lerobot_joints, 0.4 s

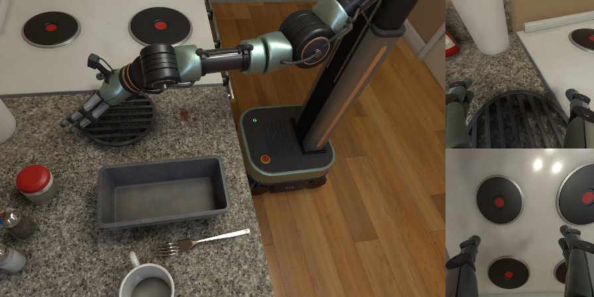R joints 57 0 59 0 -115 -90, 657 -237 1062, 0 0 -100, 0 100 0, 126, tips 0 -75 146, 12 74 147, -12 74 147. L joints 41 12 51 35 -46 50, 792 293 959, 75 -23 -62, -34 -94 -7, 126, tips 0 83 140, 12 -83 142, -12 -83 142. Torso joints 791. Camera 623 818 1558, -18 -51 -84, -98 17 11
{"right_j1.pos": 56.8, "right_j2.pos": -0.1, "right_j3.pos": 58.7, "right_j4.pos": -0.1, "right_j5.pos": -115.4, "right_j6.pos": -90.0, "right_grip.pos": 100, "right_thumb_x.pos": 0.0, "right_thumb_y.pos": -74.9, "right_thumb_z.pos": 145.6, "right_index_x.pos": 11.5, "right_index_y.pos": 73.6, "right_index_z.pos": 146.7, "right_middle_x.pos": -11.5, "right_middle_y.pos": 73.6, "right_middle_z.pos": 146.7, "left_j1.pos": 41.2, "left_j2.pos": 11.6, "left_j3.pos": 50.6, "left_j4.pos": 35.3, "left_j5.pos": -46.3, "left_j6.pos": 50.2, "left_grip.pos": 100, "left_thumb_x.pos": 0.0, "left_thumb_y.pos": 83.4, "left_thumb_z.pos": 140.2, "left_index_x.pos": 11.5, "left_index_y.pos": -82.6, "left_index_z.pos": 141.5, "left_middle_x.pos": -11.5, "left_middle_y.pos": -82.6, "left_middle_z.pos": 141.5, "t1.pos": 790.7}

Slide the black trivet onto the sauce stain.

{"right_j1.pos": 56.8, "right_j2.pos": -0.1, "right_j3.pos": 58.7, "right_j4.pos": -0.1, "right_j5.pos": -115.4, "right_j6.pos": -90.0, "right_grip.pos": 100, "right_thumb_x.pos": 0.0, "right_thumb_y.pos": -74.9, "right_thumb_z.pos": 145.6, "right_index_x.pos": 11.5, "right_index_y.pos": 73.6, "right_index_z.pos": 146.8, "right_middle_x.pos": -11.5, "right_middle_y.pos": 73.6, "right_middle_z.pos": 146.8, "left_j1.pos": 42.1, "left_j2.pos": 11.4, "left_j3.pos": 47.2, "left_j4.pos": 36.5, "left_j5.pos": -44.3, "left_j6.pos": 48.2, "left_grip.pos": 100, "left_thumb_x.pos": 0.0, "left_thumb_y.pos": 83.4, "left_thumb_z.pos": 140.3, "left_index_x.pos": 11.5, "left_index_y.pos": -82.4, "left_index_z.pos": 141.2, "left_middle_x.pos": -11.5, "left_middle_y.pos": -82.4, "left_middle_z.pos": 141.2, "t1.pos": 790.7}
